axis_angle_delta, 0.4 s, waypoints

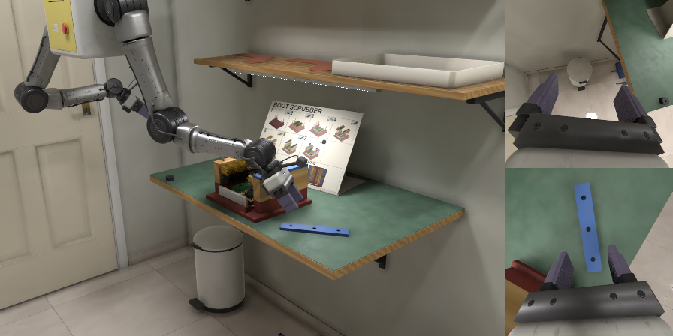R 292 -688 84, 33 -45 -83, -81 -58 -1, 58. L 318 288 205, 72 -26 -65, -34 -94 0, 92. Base. Camera -617 -1698 638, 57 76 -31, 79 -61 -3

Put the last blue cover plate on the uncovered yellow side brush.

right position: 2.0 -2.9 -6.1; rotation: -0.85 -0.53 0.02 4.0
left position: 0.0 0.0 0.0
base: 0.0 0.0 0.0
